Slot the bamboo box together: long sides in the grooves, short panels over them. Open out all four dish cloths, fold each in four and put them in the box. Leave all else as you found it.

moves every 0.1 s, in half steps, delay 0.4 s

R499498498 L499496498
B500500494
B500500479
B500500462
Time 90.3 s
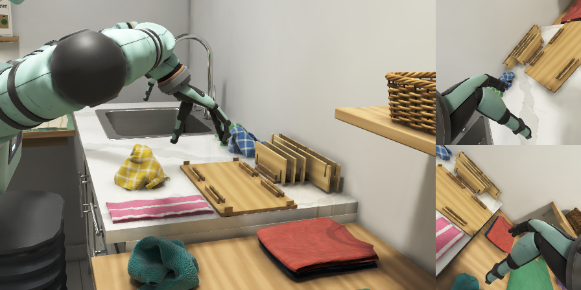C516 R495564477500600500596500526081t513490603i518589604m503590605e464521396 L462566596500600500404500474080t513510603i518411604m503410605e374540622

B500500451
B500500450
B500500458
L496498501 B500500474
hold
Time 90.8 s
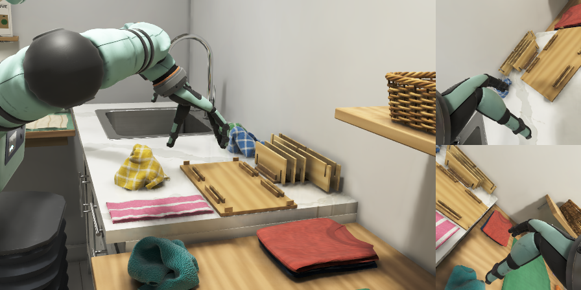C516 R493564464500600500599500516081t513490603i518589604m503590605e454521387 L472566587500600500401500484080t513510603i518411604m503410605e388540622

B500500498
B500500498
B500500496
B500500494
B500500492
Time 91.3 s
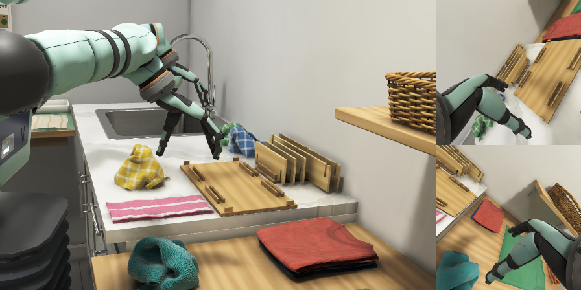C516 R491564454500600500600500508081t513490603i518589604m503590605e445521380 L481566578500600500400500492080t513510603i518411604m503410605e400540620

B500500491
B500500490
B500500488
B500500487
B500500486
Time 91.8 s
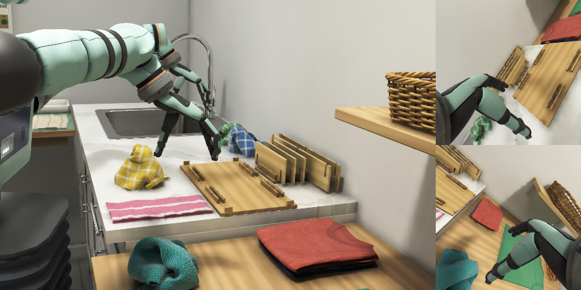C516 R490564451500600500600500505081t513490603i518589604m503590605e442521378 L483566575500600500400500495080t513510603i518411604m503410605e403540619

B500500485
B500500484
B500500483
B500500483
B500500483
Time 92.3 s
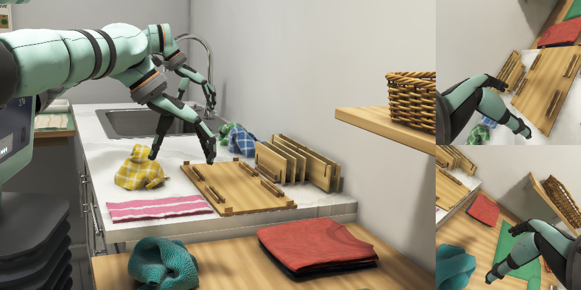C516 R488564445500600500600500500081t513490603i518589604m503590605e436521375 L487566569500600500400500500080t513510603i518411604m503410605e410540617

B500500483
B500500483
B500500483
B500500484
B500500484
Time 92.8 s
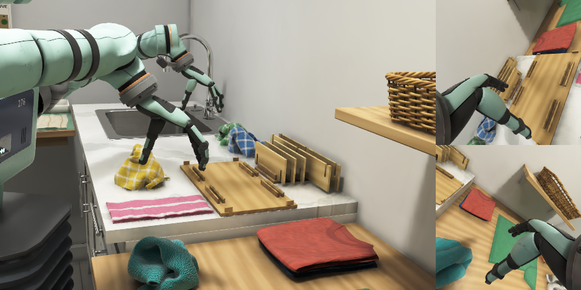C516 R485564437500600500600500494081t513490603i518589604m503590605e429521371 L493566561500600500400500507080t513510603i518411604m503410605e418540614

B500500485
B500500486
B500500487
B500500487
B500500489
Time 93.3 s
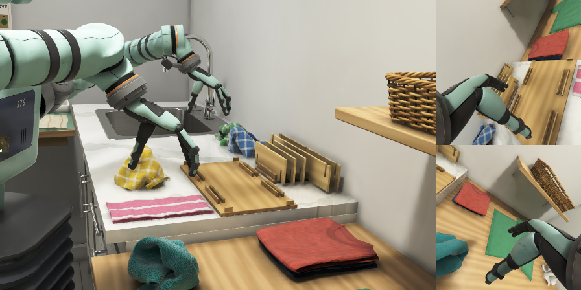C516 R482564430500600500599500487081t513490603i518589604m503590605e422521367 L497566554500600500401500513080t513510603i518411604m503410605e426540611

B500500491
B500500492
B500500493
B500500495
B500500497
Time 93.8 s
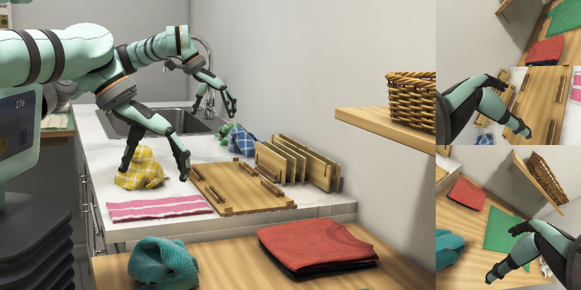C516 R479564425500600500599500483081t513490603i518589604m503590605e416521365 L500566548500600500401500517080t513510603i518411604m503410605e432540609

hold
B500500499
hold
B500500498
B500500497
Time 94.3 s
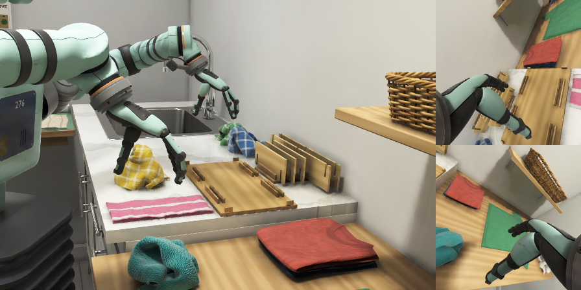C516 R478564423500600500598500481081t513490603i518589604m503590605e414521365 L501566546500600500402500519080t513510603i518411604m503410605e434540608

B500500496
B500500495
B500500494
B500500493
B500500493
B500500493
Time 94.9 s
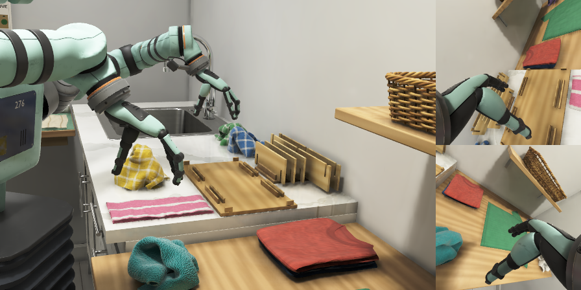C516 R477564422500600500598500480081t513490603i518589604m503590605e412521364 L502566544500600500402500520080t513510603i518411604m503410605e436540607

B500500492
B500500491
B500500491
B500500492
B501500492
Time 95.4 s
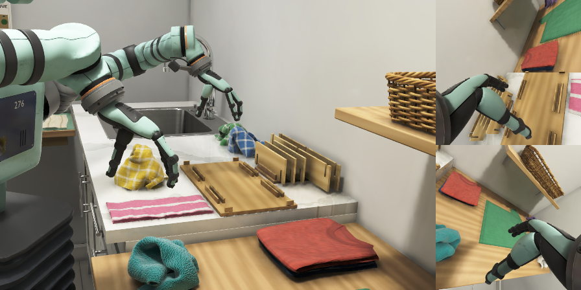C516 R475564419500600500597500477081t513490603i518589604m503590605e409521363 L503566540500600500403500523080t513510603i518411604m503410605e439540605

B500500505
B500500518
B500500519
hold
hold
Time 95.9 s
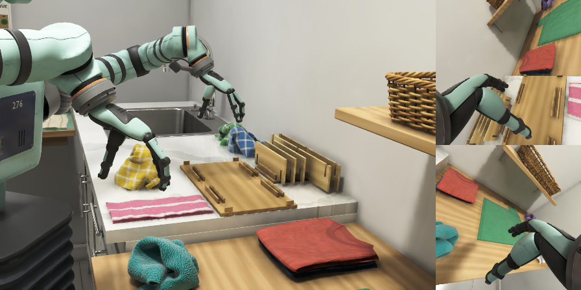C516 R474564417500600500597500475081t513490603i518589604m503590605e407521362 L504566538500600500403500525080t513510603i518411604m503410605e441540604

hold
hold
hold
hold
hold
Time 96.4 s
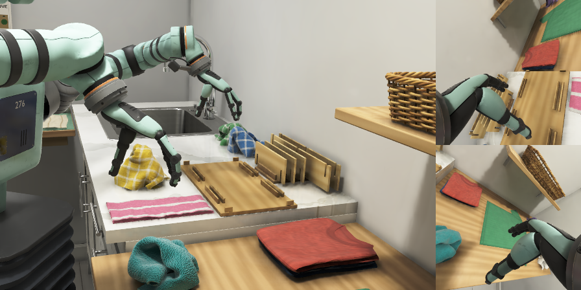C516 R476564421500600500598500479081t513490603i518589604m503590605e411521364 L502566543500600500402500521080t513510603i518411604m503410605e437540606

hold
hold
hold
hold
hold
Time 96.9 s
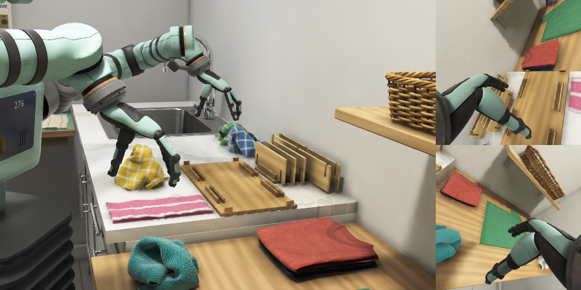C516 R476564421500600500598500479081t513490603i518589604m503590605e411521364 L502566542500600500402500521080t513510603i518411604m503410605e437540606

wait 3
Li499500500m500504500
Li498500500m500524497
Li496500500m501545480
Li496500500m501544466
Lm501527463
Lm500510477
Lm501502490
Lm500500496
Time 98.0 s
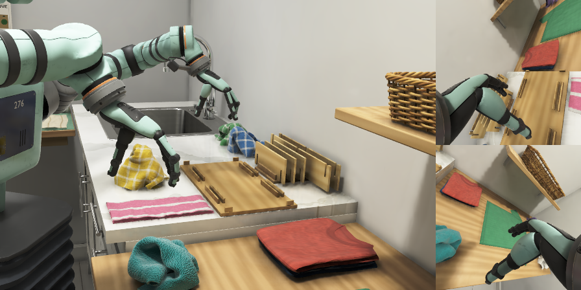C516 R476564421500600500598500479081t513490603i518589604m503590605e411521364 L502566542500600500402500521069t513510603i515411604m505447594e437540606

Lt500498501i500502501
L508500507500496500500t500493501i500508501m500500499
L520504516500492500500t500488501i500512501
L532508526500490500500t500488501i500512500
L544510534500486500500i500511500
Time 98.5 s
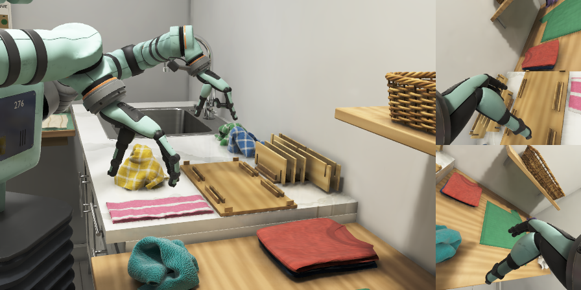C516 R476564421500600500598500479081t513490603i518589604m503590605e411521364 L502566542500600500402500521060t513511603i513412604m505463563e437540606

L549512538501484498500t500495499i500511500
L550512536501484498500t500497498i500512500
L547512537502482499500t500493499i500511500
L547512537502482499500t500490500i500512500
L550512536501484498500t500489500i500506500
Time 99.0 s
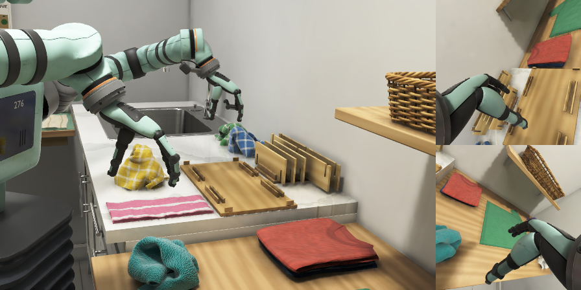C516 R476564421500600500598500479081t513490603i518589604m503590605e411521364 L512568549499600499401499512037t513496606i513429606m505463563e440543605

L550512536501484498500t500489500i500505500
L547510537501482498500t500489500
L547512537501482498500t500498500i500506499
L550512536501484498500t501488497i502514495m500500498
L550510536502484499500t500496500i500499500m500501500
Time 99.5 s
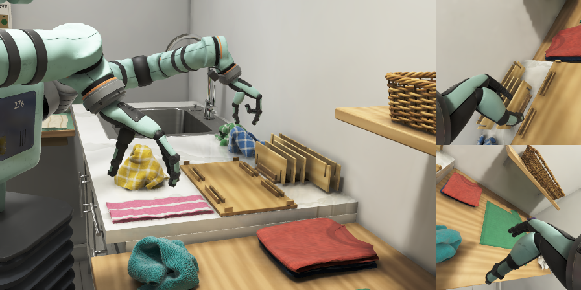C516 R476564421500600500598500479081t513490603i518589604m503590605e411521364 L526573559499600500400499496018t513485605i513444606m505463562e446549601

L549512538502482499500t500493498i500503499m500500499
L550510536501482498500t499502501i498492502m500500501
L548510535501484498500i499495501
L546512534502484499500
L540514528502488499500
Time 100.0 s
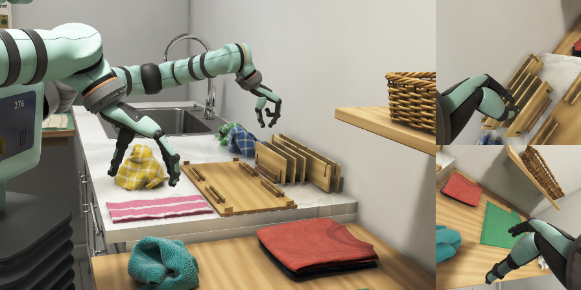C516 R476564421500600500598500479081t513490603i518589604m503590605e411521364 L541577569499600500402499480003t513473604i514452604m505464562e454553595

L532516520501492496500
L524520511
L517522505
L513522504
L513522504
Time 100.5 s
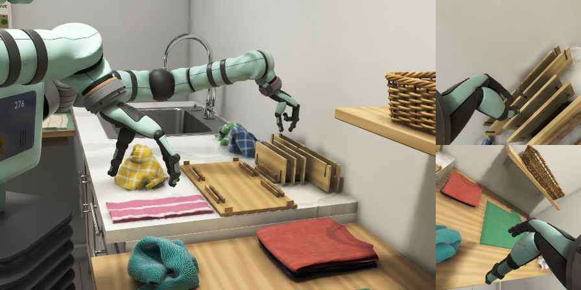C516 R476564421500600500598500479081t513490603i518589604m503590605e411521364 L554582578499600500406499467007t513475604i513447605m505463562e462555586

L510518501
L506512502
L502504501
hold
hold
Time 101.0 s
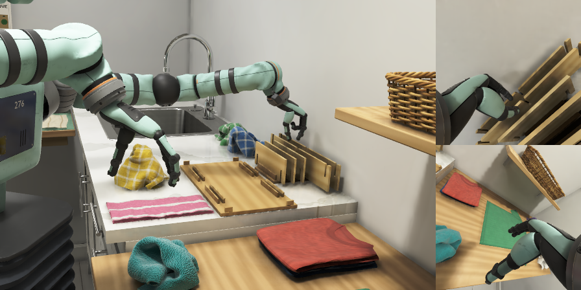C516 R476564421500600500598500479081t513490603i518589604m503590605e411521364 L559589580500600500406500466008t513475605i513447605m505463562e464558582

L496496499
hold
L496496499
L494492498
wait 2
L497500497t500498500i500501500
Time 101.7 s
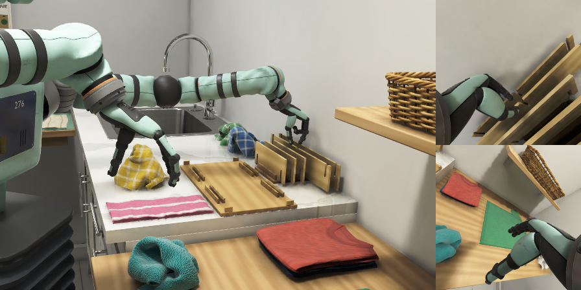C516 R476564421500600500598500479081t513490603i518589604m503590605e411521364 L560591580500600500406500466008t513475605i513447605m505463562e465558581

L497506497t500496499i500503499
L496512499t501491498i501508498m500500498
L496514499t500497500i500502500m500500499
L496516499t501494499i501505499m500500499
L496514499t499504501i499496501m500500501
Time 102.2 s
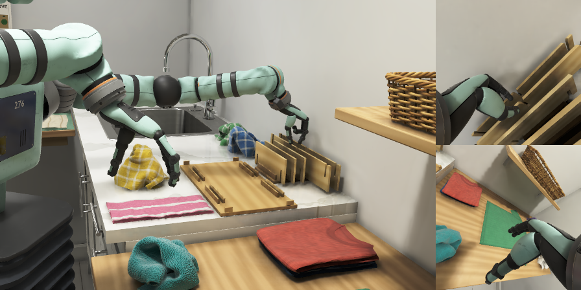C516 R476564421500600500598500479081t513490603i518589604m503590605e411521364 L560591580500600500406500466005t513474604i513448605m505463562e465559581

L496510499
L496508499t499505501i499495501
Lt500502500i500498500
hold
hold
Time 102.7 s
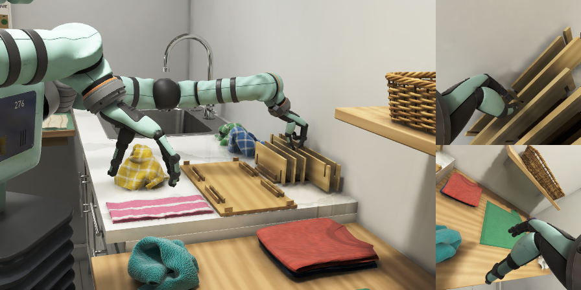C516 R476564421500600500598500479081t513490603i518589604m503590605e411521364 L560596580500600500406500466002t513471604i513450605m505463562e464561582

hold
Lt500498500i500501500
Lt500496500i500503500
Lt500496500
Lt500496500i500503500
Lt500496500i500503500
Lt500496500i500503500
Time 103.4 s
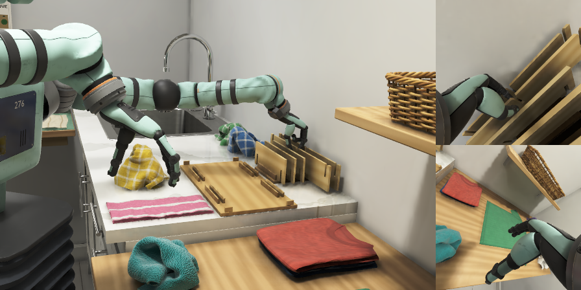C516 R476564421500600500598500479081t513490603i518589604m503590605e411521364 L560597580500600500406500466004t513472604i513449605m505463562e464561582

Lt501500500i500499500
Lt501489495i502512495m500500499
Lt503477488i505523488m500500497
Lt504469482i506530482
L496496499t504471483m500500497
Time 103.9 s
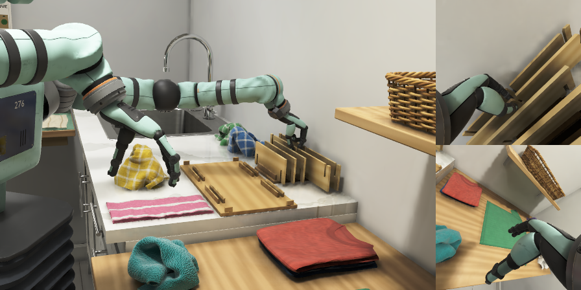C516 R476564421500600500598500479081t513490603i518589604m503590605e411521364 L560597580500600500406500466000t513468605i513451605m505463562e464561582

Lm500500497
hold
Lm500500497
hold
hold
L496490499t504472484m500500498
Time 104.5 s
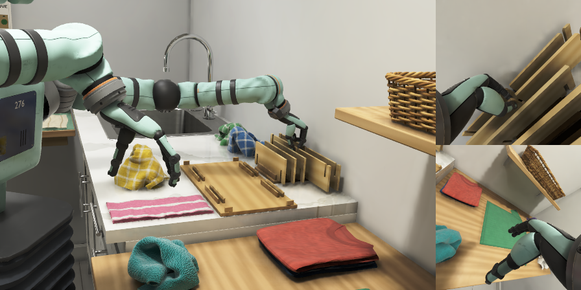C516 R476564421500600500598500479081t513490603i518589604m503590605e411521364 L560597580500600500406500466000t513465603i514453604m505463557e464561582

L496486499
L496480499
L496476499m500499498
L496474499
L497474497
L497470497
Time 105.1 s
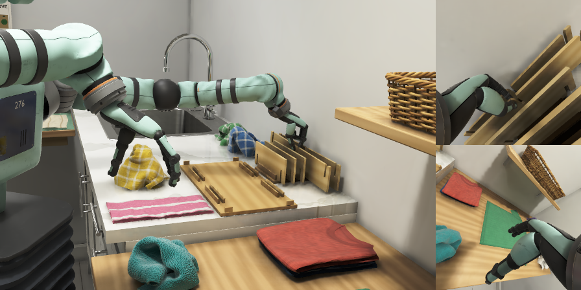C516 R476564421500600500598500479081t513490603i518589604m503590605e411521364 L560595580501600500406500466000t513465603i514453604m505463554e464560582

L496466499
L496470499
L496476499
L496486499
hold
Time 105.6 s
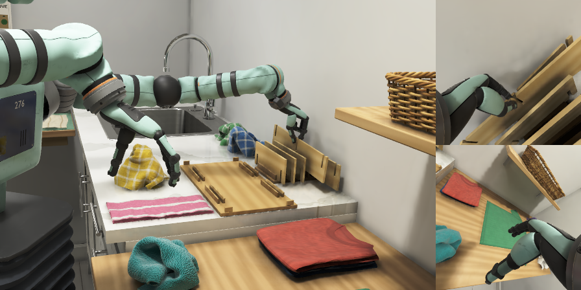C516 R476564421500600500598500479081t513490603i518589604m503590605e411521364 L560588580500600500406500466000t513465603i514453605m505462553e465557581

hold
L496484499501498498500
L494472498499496496500
L492458498498494493500
L492450498498494491500
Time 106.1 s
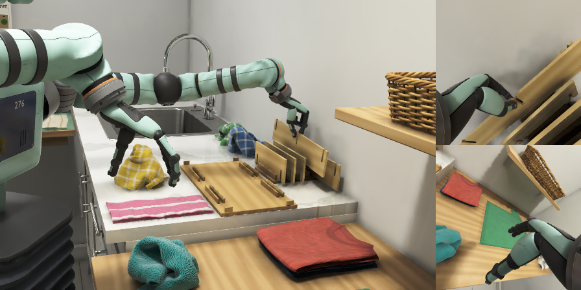C516 R476564421500600500598500479081t513490603i518589604m503590605e411521364 L560586580500600500406500466000t513465603i514453605m505462553e465556581

L484454489498494491500
L477464481498494493500
L465478471
L454490464
L452494459
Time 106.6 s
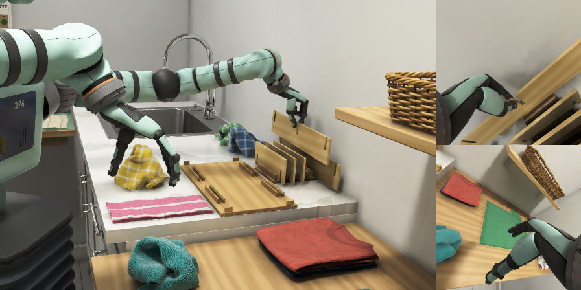C516 R476564421500600500598500479081t513490603i518589604m503590605e411521364 L559576579507600499408506461000t513465603i514453605m505462553e463554584

L452496459
L450496458
L450496458
L452498459
L455502462
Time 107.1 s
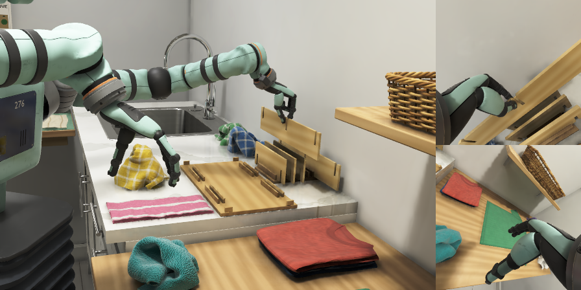C516 R476564421500600500598500479081t513490603i518589604m503590605e411521364 L547574570509600499409507460000t513465603i514453605m505462553e457554592

L460512465
L467522471
L473528478
L480530484
L486530490
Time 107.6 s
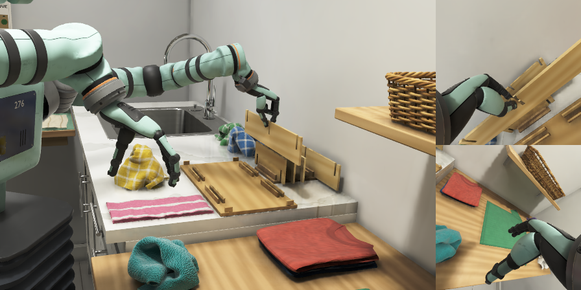C516 R476564421500600500598500479081t513490603i518589604m503590605e411521364 L535575559509600499409507460000t513465603i514453605m505462553e453553596

L493528496
L498526499
L498524499
L498520499
L496514499
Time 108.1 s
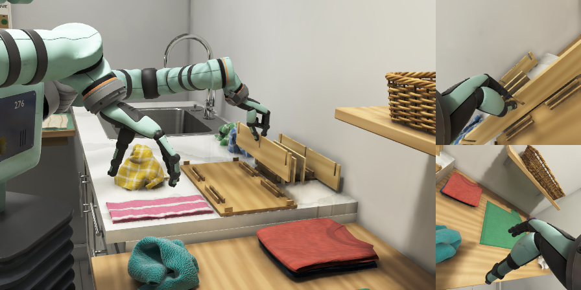C516 R476564421500600500598500479081t513490603i518589604m503590605e411521364 L531584556508600498409507460000t513465603i514453605m505462553e451556597

hold
hold
hold
L498500499
L500502500
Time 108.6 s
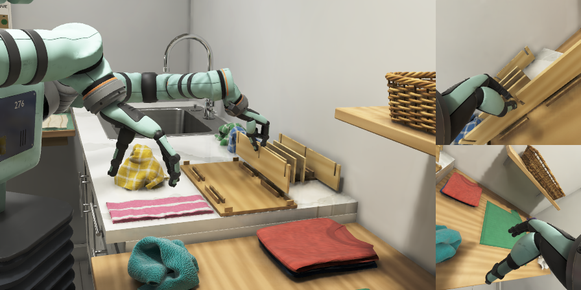C516 R476564421500600500598500479081t513490603i518589604m503590605e411521364 L531590556508600498409506460000t513465603i514453605m505462553e451558598

L501506498500498500500
L499508498
L499506498
L501502498
hold
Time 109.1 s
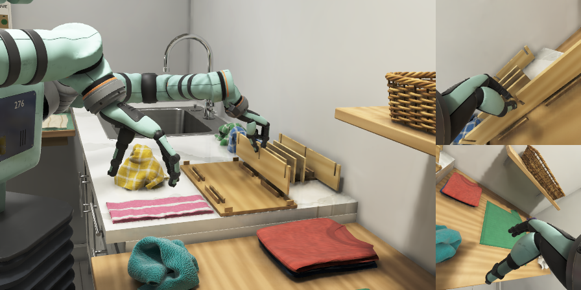C516 R476564421500600500598500479081t513490603i518589604m503590605e411521364 L531591556508600498409506459000t513465603i514453605m505462553e451559597

Lt506473485i506529482
L496496499
hold
L498496499500498500500
L498498499
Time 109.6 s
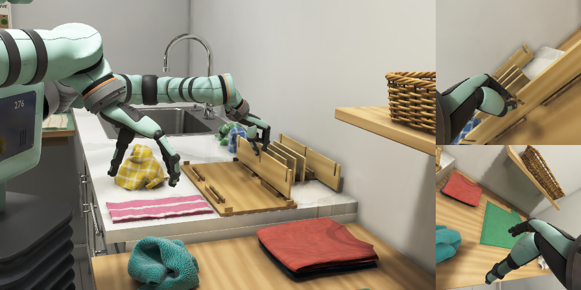C516 R476564421500600500598500479081t513490603i518589604m503590605e411521364 L532593555508600498409506459000t513465603i514453604m505462553e451560597

L496500499
L496502499
L496506499
L496510499
L498512499
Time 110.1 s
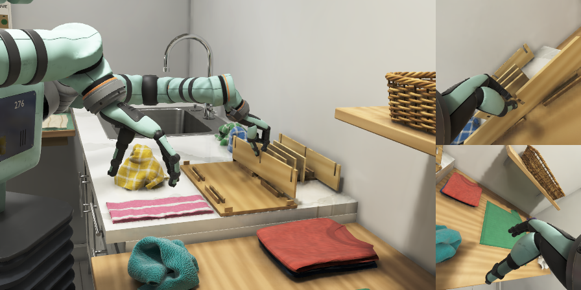C516 R476564421500600500598500479081t513490603i518589604m503590605e411521364 L532593555508600498409506458000t514465603i514454604m505462553e451560597

L500516500
L499520502
L499522502t503472484i506528483
L500522500
hold
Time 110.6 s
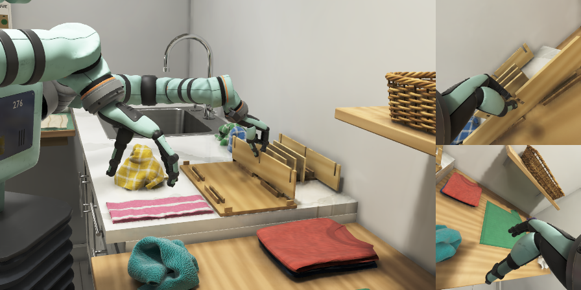C516 R476564420500600500598500479081t513490603i518589604m503590605e411521364 L531594555509600498409507458000t514465603i514453604m505462553e451561597

hold
L499518502
hold
hold
L498514501
L498508501
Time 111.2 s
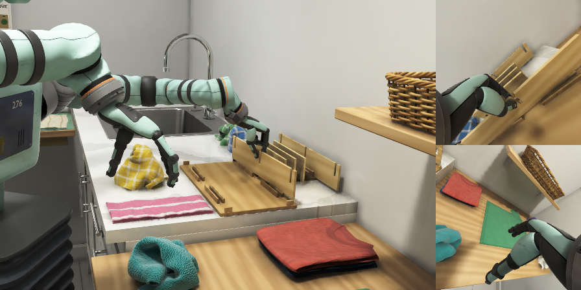C516 R476564420500600500598500479081t513490603i518589604m503590605e411521364 L531595555509600498409507458000t513465603i514453604m505462553e451561597

L499502502
L499496502
L498492501
L498490499
hold
L496494499
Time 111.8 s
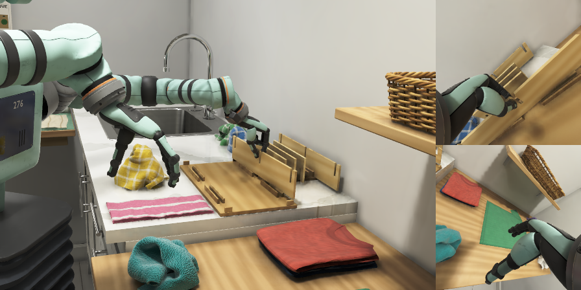C516 R476564421500600500598500479081t513490603i518589604m503590605e411521364 L531594555508600498409506458000t513465603i514453604m505462553e451561597

hold
hold
hold
L496498501
hold
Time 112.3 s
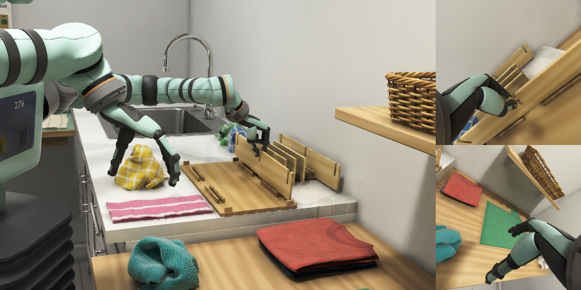C516 R476564421500600500598500479081t513490603i518589604m503590605e411521364 L531594555508600498409506458000t513465603i514453605m505462553e451560597

L496500499
hold
L496502499
L498502499
L498500499
L498500499
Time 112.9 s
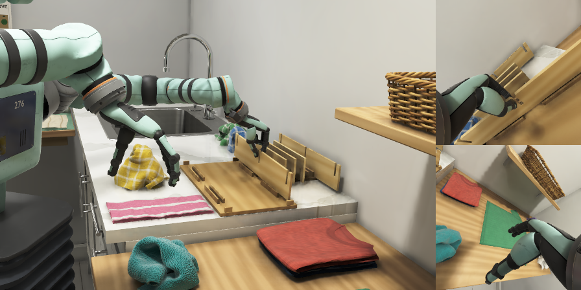C516 R476564421500600500598500479081t513490603i518589604m503590605e411521364 L531594555508600498409506458000t513465603i514453605m505462553e451560597

hold
L497498497t505472483
hold
hold
hold
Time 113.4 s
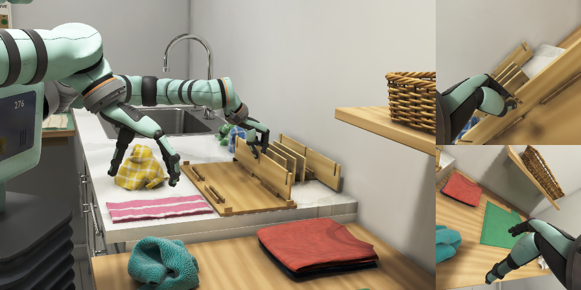C516 R476564421500600500598500479081t513490603i518589604m503590605e411521364 L531595556508600498409506458000t513465603i514453605m505462553e451561597

L499498498
L499498496
hold
L499498496
L500498494
L498500493
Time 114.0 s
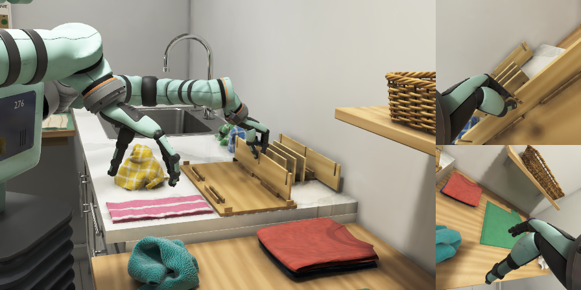C516 R476564421500600500598500479081t513490603i518589604m503590605e411521364 L531595555508600498409506458000t512465603i514453605m505462553e451561597

L497502495
L499502496500502500500
L499504496
hold
L497504497
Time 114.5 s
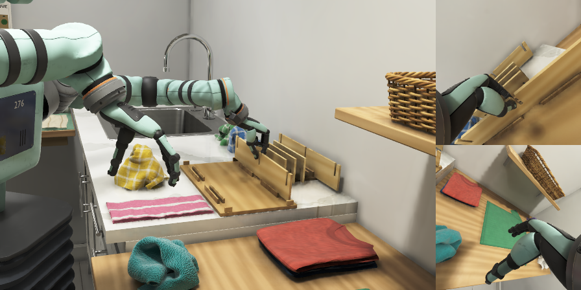C516 R476564421500600500598500479081t513490603i518589604m503590605e411521364 L531595555508600498409507458000t512465603i514453605m505462553e451561597

hold
hold
hold
L499502498
hold
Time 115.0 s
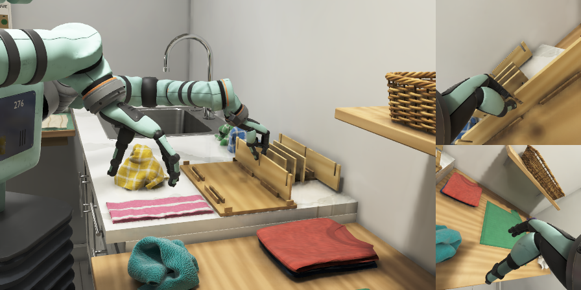C516 R476564421500600500598500479081t513490603i518589604m503590605e411521364 L531596555508600498409507459000t512465603i514453605m505462553e451562597

L497504495
L497506495
L497506497t506472484
L497506497
L499506496
L499506496
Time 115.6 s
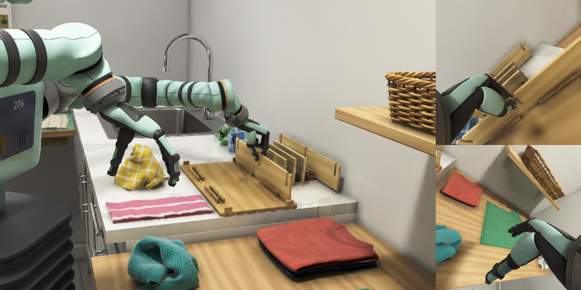C516 R476564421500600500598500479081t513490603i518589604m503590605e411521364 L531597555508600498409507459000t512465603i514453605m505462553e451562597

L497508495
hold
L499508498
hold
hold
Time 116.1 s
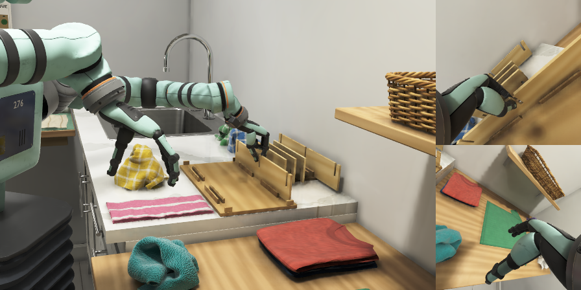C516 R476564421500600500598500479081t513490603i518589604m503590605e411521364 L531597555508600498409507459000t513465603i514453605m505462553e451562597

hold
hold
hold
hold
hold
